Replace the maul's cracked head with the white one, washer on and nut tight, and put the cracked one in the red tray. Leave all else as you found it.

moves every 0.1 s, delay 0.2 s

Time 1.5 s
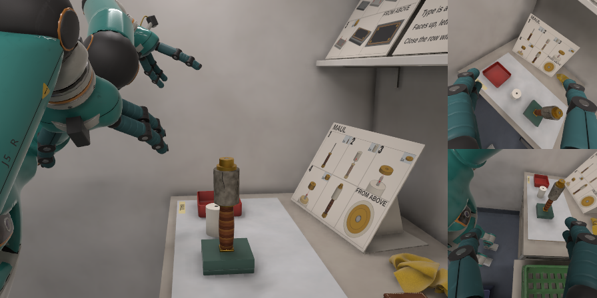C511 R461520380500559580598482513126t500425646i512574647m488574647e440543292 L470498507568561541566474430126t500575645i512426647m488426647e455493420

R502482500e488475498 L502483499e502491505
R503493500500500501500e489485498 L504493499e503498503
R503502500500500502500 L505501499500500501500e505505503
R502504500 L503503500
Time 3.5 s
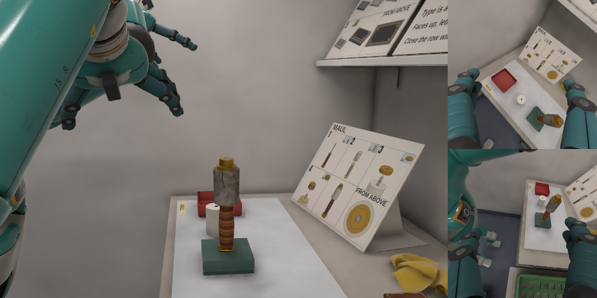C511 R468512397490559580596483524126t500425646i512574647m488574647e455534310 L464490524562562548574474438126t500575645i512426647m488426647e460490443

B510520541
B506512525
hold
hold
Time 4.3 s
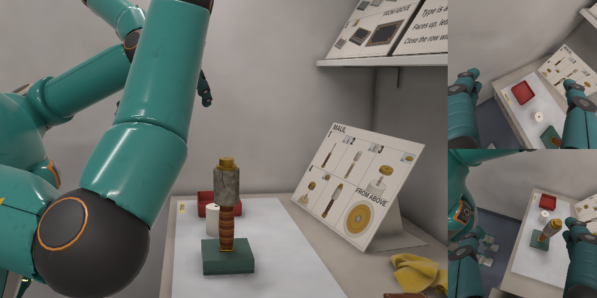C511 R475512422479559578591483538126t500425646i512574647m488574647e472533330 L452490547554562557582474449126t500575645i512426647m488426647e460490463

hold
hold
Rt500507500i500494500m500494500 L513497498508496497500t500493500i500507500m500507500e502519481
Rt500512500i500488500m500488500 L526493495517492495500t500488500i500512500m500512500e505543467
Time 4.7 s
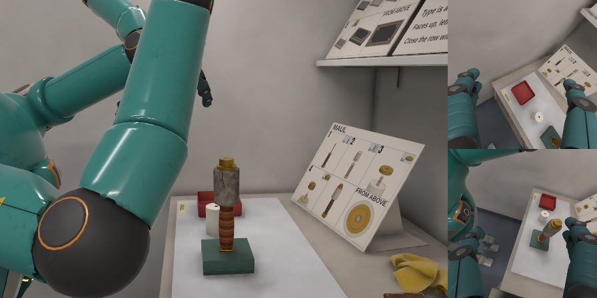C511 R475512422479559578591483538126t500425646i512574647m488574647e472533330 L452490548554562557582474449126t500575645i512426647m488426647e460490463

Rt500511500i500489500m500489500 L537493489523492492500t500489500i500512500m500512500e506566466
Rt500509499i500490499m500490499 L543494487525494489500t500491500i500511500m500511500e503578471
Rt500507500i500489500m500489500 L545497487525498487500t500493500i500511500m500511500e501587487
Rt500506500i500489500m500489500 L545500487525501487500t500494500i500511500m500511500e499594507
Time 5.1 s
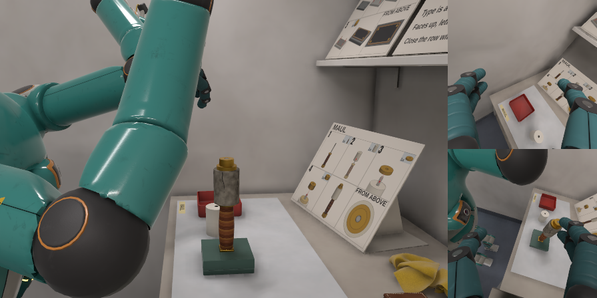C511 R475512422479559578591483538110t500436646i512563647m488563647e472533330 L461487546552544573585479452110t500565646i512437647m488437647e462507452

Rt500506500i500488500m500488500 L544503489525504488500t500494500i500511500m500511500e494595524
R501501502499501501500t500506500i500489500m500489500 L544504491526508488500t500494500i500511498m500511498e487586530
R505504508494506506500t500507500i500489500m500489500 L540504493526511489500t500493499i500511493m500511493e481572529
R509508515488511511500t500508500i500488500m500488500 L537506494525512491500t500492499i500512488m500512488e477564532
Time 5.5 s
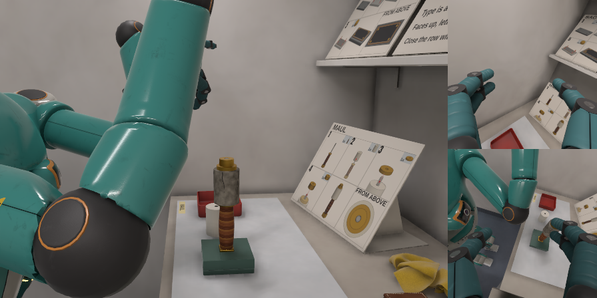C511 R475512423479559578591484538087t500444646i512549647m488549647e473533330 L483485540558499581580484443088t500556646i512451647m488451647e459554456

R512509520485514513500t500509500i500488500m500488500 L533506495524514493500t500491498i500511486m500511486
R514511522484516513500t500509500i500488500m500488500 L531508496524516495500t500491495i500504493m500504493
R514510523484517512500t500509500i500489500m500489500 L527507495523518498500t500491492i500503495m500503495
R514509523484518511500t500509500i500495500m500495500 L524506493522520501500t500490489
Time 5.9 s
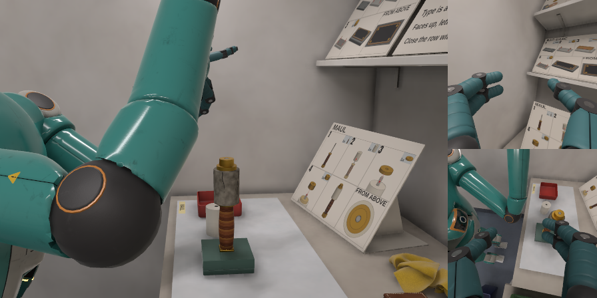C511 R480515429481569569597505522064t500454646i512535647m488535647e476525337 L499486536570464562566500425062t500546645i512467634m488467634e449578472

R513509523484518510500t500511500i500495500m500495500 L521503490519521506500t500495493
R513510523484518509500t500512500 L520501488517522510500t500497495
R514509523484519508500t500504499i500495499m500495499 L518498485516521514500t500498496
R514510522484520507500t500514496i500487497m500487497 L516496481515519518500t500497498i500501499m500501499
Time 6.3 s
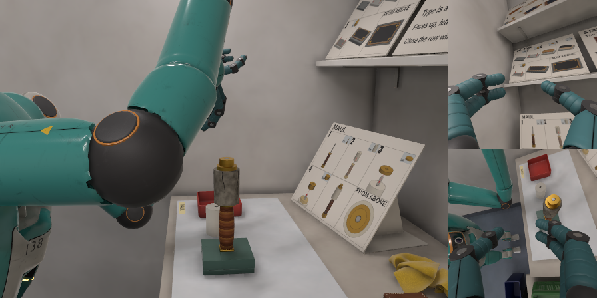C511 R486520439484582555597523493045t500465646i512528647m488528647e479515350 L510488531585454527541526413050t500536634i512468631m488468631e441585502

R513510522484521506500t500504499i500498499m500498499 L513494478513517521500t500496501i500504499m500504499e506462554
R513510521485521505500t500513497i500494498m500494498 L509494477511514523500t500499499i500499500m500499500e511454544
R513510521485521504500t500497502i500507502m500507502 L503497479509510526500t500500498i500499500m500499500
R512511520486522503500i500506501m500506501 L497499481508506528500
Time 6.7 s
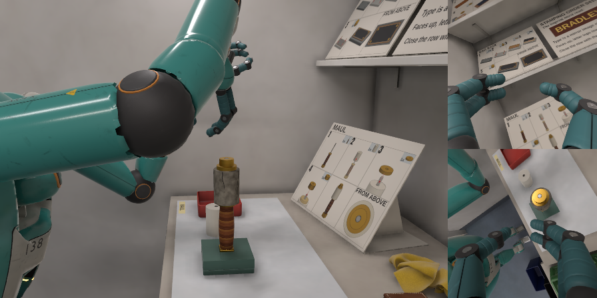C511 R492525448489592538586528458027t500476644i512520645m488520645e480507365 L518488521597478495507550414045t500532632i512470630m488470630e443571525

R511512519486522501500 L491504483506503528500
R510512518486522501500 L486507485505500529500e508447519
R509513517487523500500 L482511488504498529500e497445526
R509514515488523499500 L478514490504496529500e490447527
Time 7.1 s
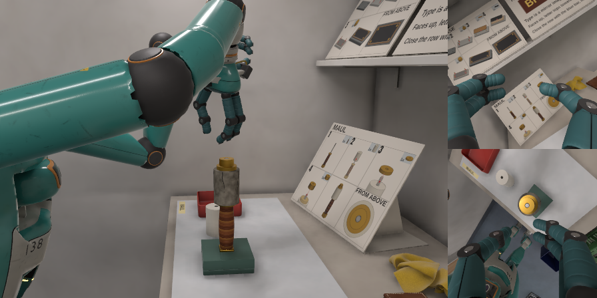C511 R497530457494598520566519427035t500473646i512526646m488526646e478502382 L516490512597519487478555419047t500533630i512468630m488468630e448549534

R508515514489523498500 L474520490503495529500e487451523
R506514510490520498500 L472524490502495528500e485457519
R503509506494512498500 L470530493502495528500e480464519
L468533497500494527500e474468520
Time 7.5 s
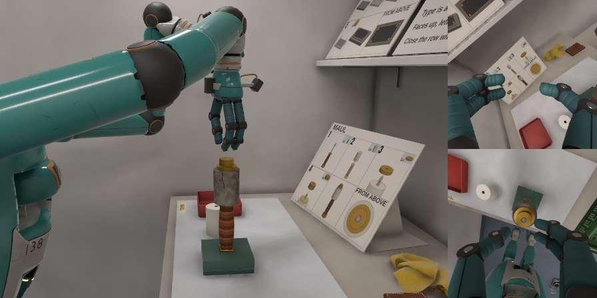C511 R501535462498600505540505408036t500473646i512526646m488526646e474500393 L507497509584554494463548420047t500533630i512468630m488468630e445532543

R500499500 L466536502497494525500e468475521
L465538507494494523500e462482522
L464536510491494520500e455486523
L464534510488493518500e447484522
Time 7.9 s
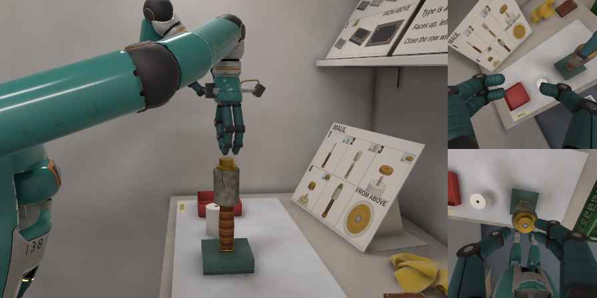C511 R502537463500600500530500404036t500473646i512526646m488526646e472500398 L491515508552585501455528415047t500533630i512468630m488468630e429516554

L469528508488493515500e451485516
L477518505491495510500e463487509
L488510502495498506500
hold
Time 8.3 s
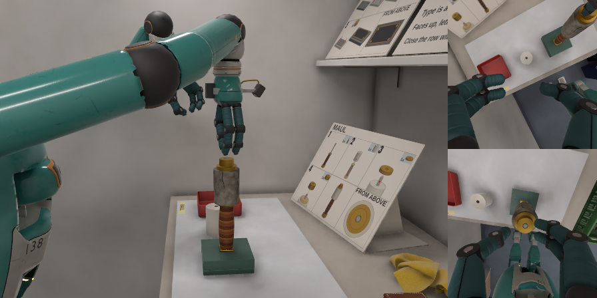C511 R501537463500600500530500405036t500473646i512526646m488526646e473500398 L476529512531595491460504408047t500533630i512468630m488468630e409510561

L501500500499500500500
hold
hold
R500506498 L500500500
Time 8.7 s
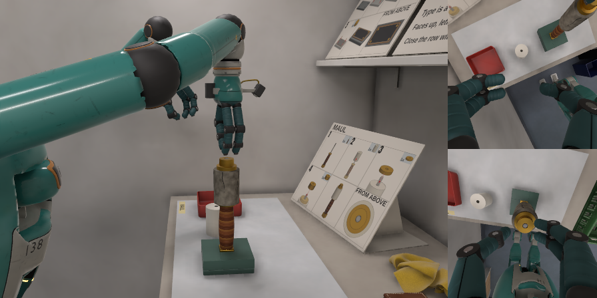C511 R502537463500600500530500405036t500473646i512526646m488526646e473500398 L474530512528595488461500408047t500533630i512468630m488468630e407510561

R500513496t500505500i500497500m500497500
R500515497i500496500m500496500
R500514499t500505500i500496500m500496500
R500508500t500505500i500496500m500496500
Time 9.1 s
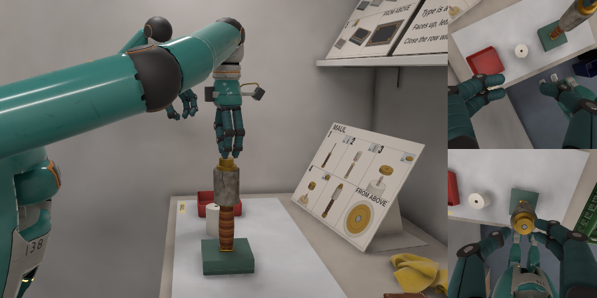C511 R501540463500600500530500405035t500474646i512526646m488526646e474502396 L474530512528595488461500408047t500533630i512468630m488468630e407510562

R500503500t500505500i500496500m500496500
Rt500501500i500496501m500496501
Ri500501500m500499500
Rt500509496i500495498m500495498
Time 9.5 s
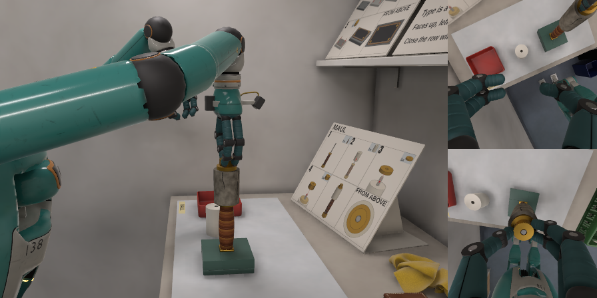C511 R502544462500600500530500405024t500479646i512521646m488521646e475504395 L474530512528595488461500408047t500533630i512468630m488468630e407510562

Rt500518493i500490496m500490496
Rt500523490i500484494m500485494
hold
R500500500500497500500m500484494
R499499500500478500500
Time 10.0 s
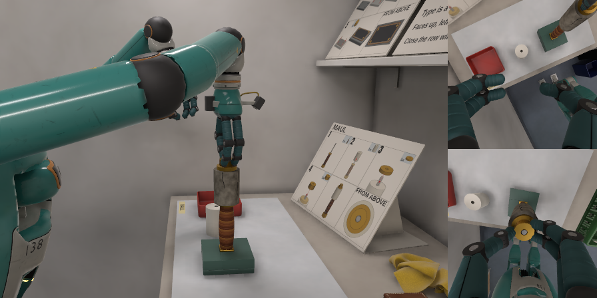C511 R502544462500600500530500405021t500482645i512520646m488520646e475504395 L474530512528595488461500408047t500533630i512468630m488468630e407510562

R499499500501457501500
R499499500501447501500e500500500
R499499499500445500500
R499499499500445499500
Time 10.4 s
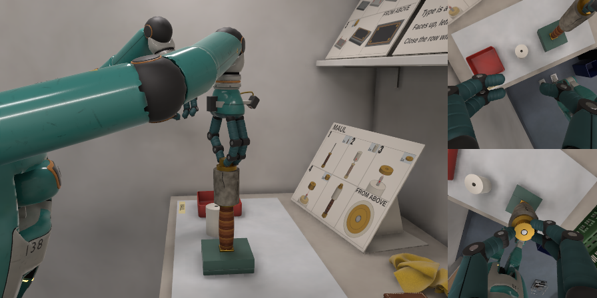C511 R501544462499600500574501433021t500482645i512520646m488520646e475505395 L474530512528595488461500408047t500533630i512468630m488468630e407509562

R499499500501445500500
R500499500501445501500e500500499
R500499499501445500500
R500499499501445500500
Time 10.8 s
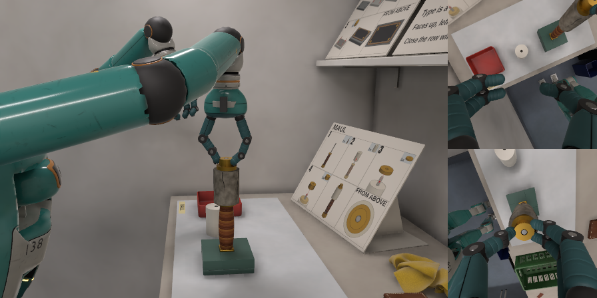C511 R501544462500600500600500509021t500482645i512520646m488520646e475505395 L474530512528595488461500408047t500533630i512468630m488468630e407510562

R500499499500445500500
R500499499500445500500e499498499
R500499499500445500500
R501499499500446500500
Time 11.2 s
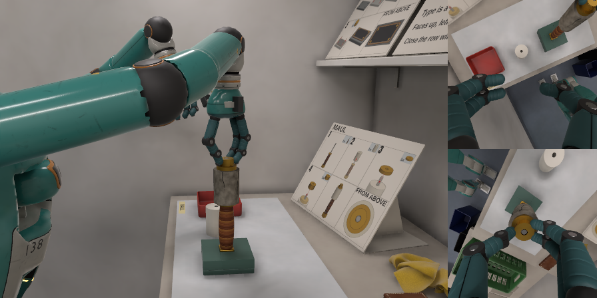C511 R501544462500600500560500580021t500482645i512520646m488520646e475506394 L474530512528595488461500408047t500533630i512468630m488468630e407509562

R501499500501445500500
R501499500501445500500
R500499500500445500500
R500499500500445500500e499498502
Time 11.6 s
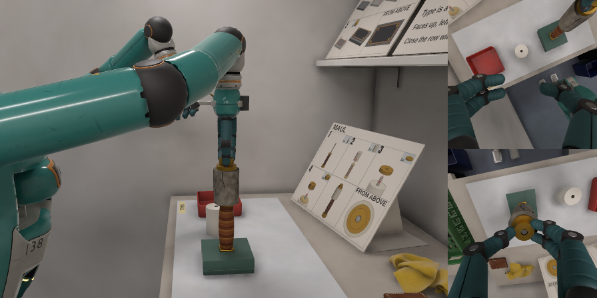C511 R502544461500600501494499600021t500482645i512520646m488520646e475506394 L474530512528595488461500408047t500533630i512468630m488468630e407509562

R501499501500445500500
R501499501501445500500
R500499501501445500500
R500499501500446499500e499498500
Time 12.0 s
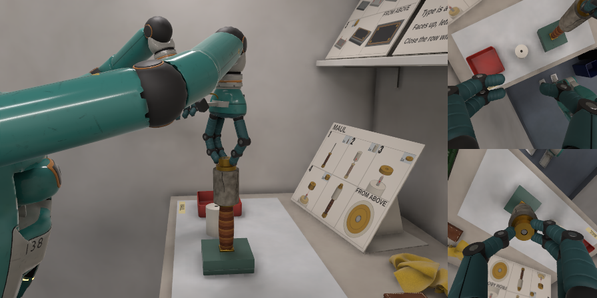C511 R502544462499600500416499554021t500482645i512520646m488520646e475507395 L474530512528595488461500408047t500533630i512468630m488468630e407509562

R500499501500446499500
R500499501501445500500
R500499501501445500500t500515494i500488496m500488496
R500499501500445500500t500505498i500496499m500496499
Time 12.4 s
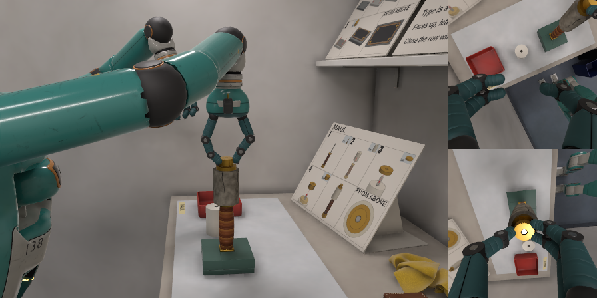C511 R502544462500600500403500476021t500482645i512520646m488520646e475507396 L474530512528595488461500408047t500533630i512468630m488468630e407509562

R499499501500453500500t500499500i500501500m500501500e499497501
R499499500500492500500t500498500i500502500m500502500
R499499499500534500500t500497500i500503500m500503500e500494497
R500499499499554500500i500503500m500503500e498490497
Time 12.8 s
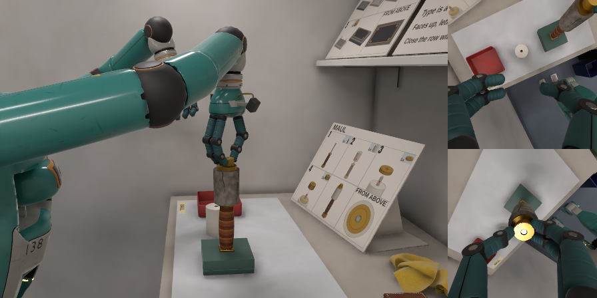C511 R502543462499600500428500430025t500479645i512521646m488521646e475507396 L474530512528595488461500408047t500533630i512468630m488468630e407510562

R500499499499559500500t500498500i500503500m500502500
R500500499500558500500i500501500
R499500499500558500500i500499500
R499500499500558500500i500499500e500495497
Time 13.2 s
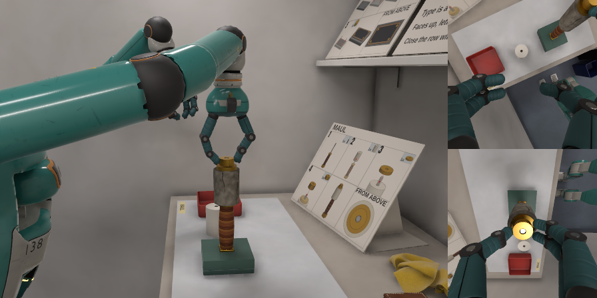C511 R502543462500600500400500507030t500476645i512525646m488524646e475504395 L474530512528595488461500408047t500533630i512468630m488468630e407509562

R500499500499558500500t500499500
R500499500499558501500
R499501500500558501500t500499500i500501500m500501500
R500501500500558500500t500499500
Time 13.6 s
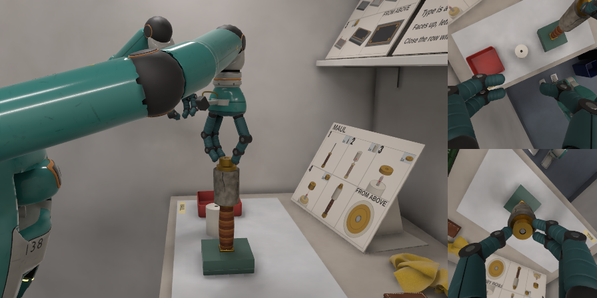C511 R502543462500600500433500574031t500476645i512524646m488524646e474503395 L474530512528595488461500408047t500533630i512468630m488468630e407509562

R500500500499559500500t500499500e498495498
R499500500499559500500t500499500
R499499500500559500500
R500500500500558500500
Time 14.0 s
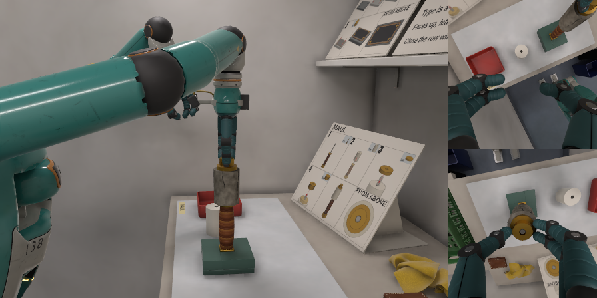C511 R501543462500600500525500597033t500475645i512525646m488525646e474502394 L474530512528595488461500408047t500533630i512468630m488468630e407509562

R501500500499557500500e498496499
R500500500499558500500
R500499500500558500500
R500500500500558500500e499495499
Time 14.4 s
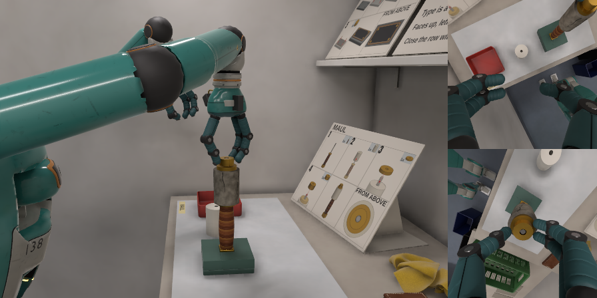C511 R501543462500600500590500543033t500474645i512525646m488525646e474501394 L474530512528595488461500408047t500533630i512468630m488468630e407509562

R500500500500559500500
R500500500499559500500
R500500501499558500500
R500500501500559500500e498493499
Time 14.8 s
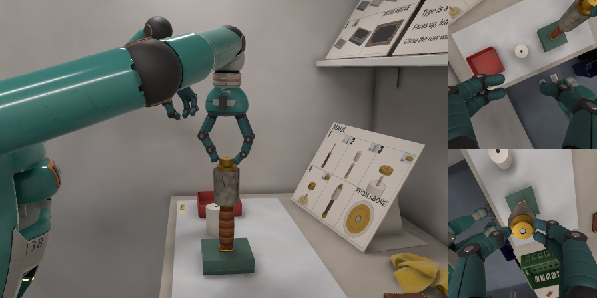C511 R502543462500600500591500458033t500474645i512525646m488525646e473499394 L474530512528595488461500408047t500533630i512468630m488468630e407509562

R500500500500558500500
R500500499499558500500t500505499i500497500m500497500
R500500501499554500500t500503500
R500500501500533500500t500505500i500496500m500496500
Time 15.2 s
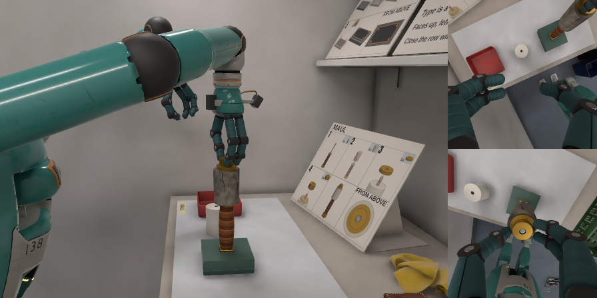C511 R502543462500600500525500403032t500475645i512524646m488524646e473497394 L474530512528595488461500408047t500533630i512468630m488468630e407509562

R500501500500512500500t500499500i500496500m500496500
R500501499500502500500t500498500i500496500m500496500
Ri500501500m500496500
Rm500496500
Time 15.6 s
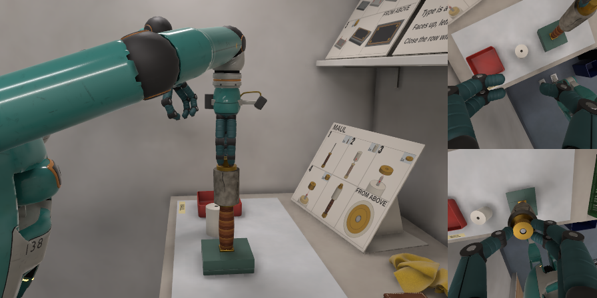C511 R501543462500600500495500400026t500476645i512520646m488520646e473497394 L474530512528595488461500408047t500533630i512468630m488468630e407509562

Ri500502500m500496500
Rt500505499i500496499m500497499
Rt500510497i500491498m500494498
R501500500500496500500
R501500500500476500500t500509497i500493498m500492497
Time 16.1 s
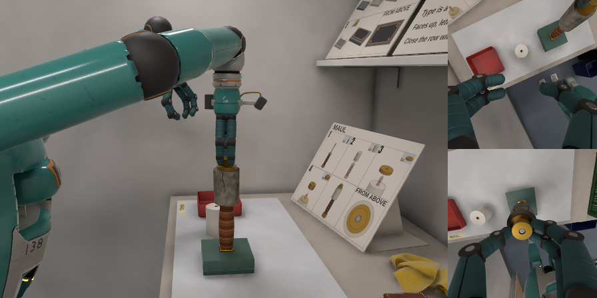C511 R501543462500600500495500400024t500477645i512519646m488517646e473497394 L474530512528595488461500408047t500533630i512468630m488468630e407509562

R500500500500454500500t500511496i500492497m500491496e500502499
R500500500501444500500t500513496i500490497m500489496
R501499500501443500500t500514495i500489497
R501499500501441500500
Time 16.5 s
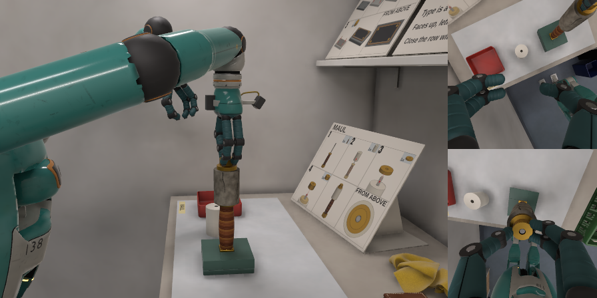C511 R502543462500600500549500413022t500478645i512518646m488516646e473498394 L474530512528595488461500408047t500533630i512468630m488468630e407509562

R500500500501441500500t500516494i500488496m500488496e501502500
R500500500501442500500t500518493i500487495m500486495
R500499501500442499500t500519492i500486494
R500500501500442500500t500520492i500484494m500484494
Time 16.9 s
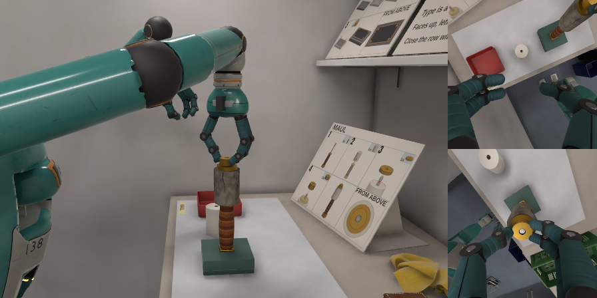C511 R502543462500600500596500472022t500478645i512518646m488516646e474500394 L474530512528595488461500408047t500533630i512468630m488468630e407509562

R500500501500442500500i500485495e500501501
R500499500500442500500
R500499500500442500500
R500500501501441500500
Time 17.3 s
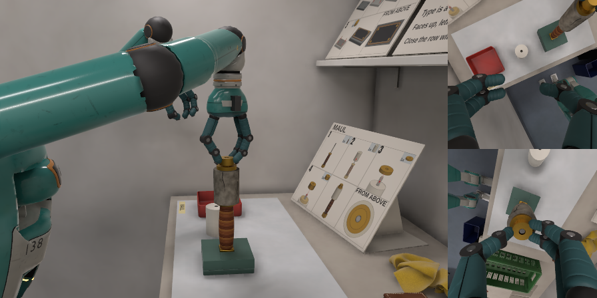C511 R502543462500600500583500555021t500478645i512518646m488516646e474501394 L474530512528595488461500408047t500533630i512468630m488468630e407509562

R500499501501442500500e500500499
R499499500500442500500
R499500500500441500500
R499500500500441500500
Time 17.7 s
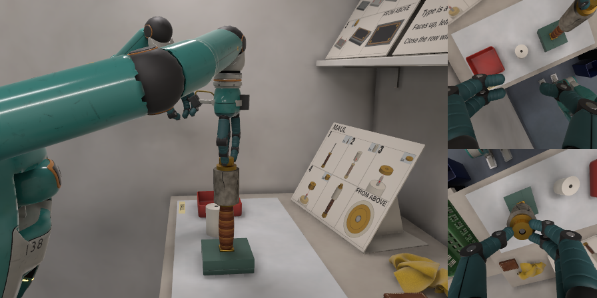C511 R502543462500600500500500600021t500479645i512518646m488516646e474502394 L474530512528595488461500408047t500533630i512468630m488468630e407509562

R499499500500442500500
R500499500500442500500e499500500
R500499500500441500500
R499499500500442500500
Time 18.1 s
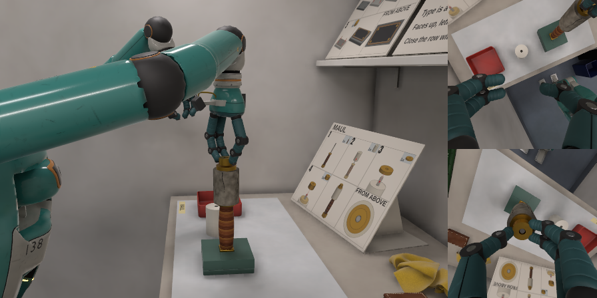C511 R502543462500600500423500564021t500479645i512518646m488516646e474504395 L474530512528595488461500408047t500533630i512468630m488468630e407509562

R499500500501442500500
R500499500501441500500e500499499
R500499500500442499500t500515495i500488496m500489496
R500499500500442499500t500505499i500496499m500496499
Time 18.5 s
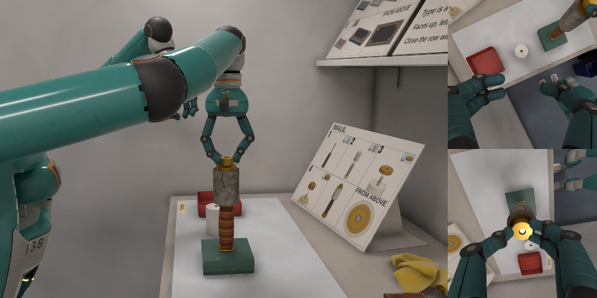C511 R502543462500600500400500493021t500479645i512518646m488516646e475505395 L474530512528595488461500408047t500533630i512468630m488468630e407509562

R500499499500450500500t500499500i500501500m500501500
R500500499500490500500t500498500i500502500m500502500
R501500500500534500500t500497500i500503500m500503500e499497498
R501500500500555500500i500503500m500503500
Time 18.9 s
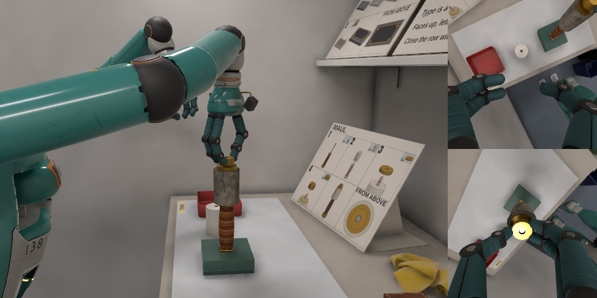C511 R501543462500600500431500428024t500477645i512519646m488517647e475505395 L474530512528595488461500408047t500533630i512468630m488468630e407509562

R501500500500558500500
R500501500500558500500t500501500
R500500500500558500500t500501500i500503500m500504500e500496500
R500499500500558500500t500499500
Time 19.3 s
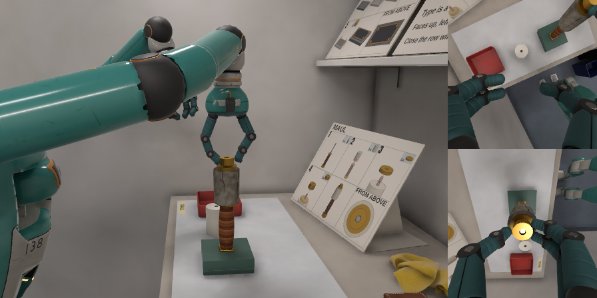C511 R502543462500600500401500510029t500475645i512522646m488521647e475504395 L474530512528595488461500408047t500533630i512468630m488468630e407509562

R500499500500559500500t500499500
R500500500500558501500m500502500
R500501500500558501500e499496499
R499500500500558500500
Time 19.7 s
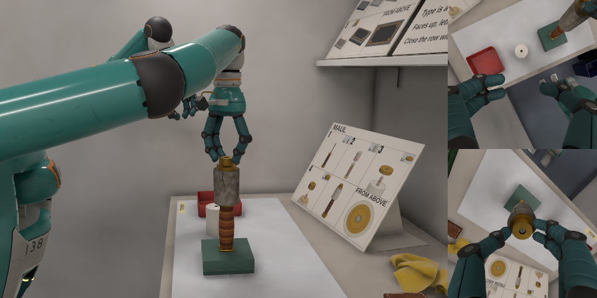C511 R502543462500600500444500583033t500474645i512525647m488524647e475504395 L474530512528595488461500408047t500533630i512468630m488468630e407509562

R499499499499558500500
R500500499500558501500
R500500500500559500500e499495498
R500500501500559500500
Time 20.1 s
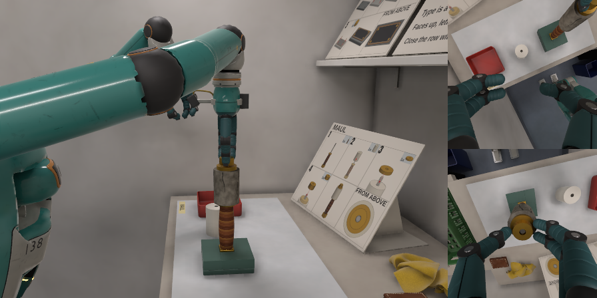C511 R502543462500600500527500596033t500474645i512525647m488525647e474502394 L474530512528595488461500408047t500533630i512468630m488468630e407509562

R500500500499559500500
R500501500500558500500
R500500500500558500500e499495498
R500500500500558500500
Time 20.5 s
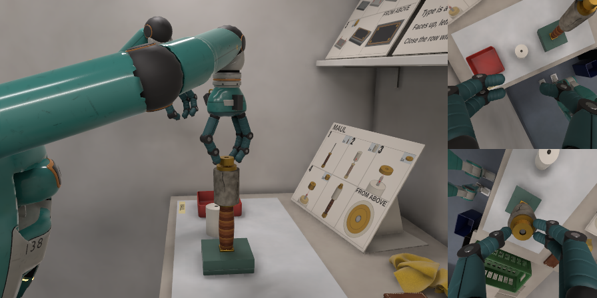C511 R502543462500600500587500550033t500474645i512525647m488525647e474501394 L474530512528595488461500408047t500533630i512468630m488468630e407509562

R500499501500558500500
R500500501500558500500
R500500500500558500500e499495500
R500500500500558500500
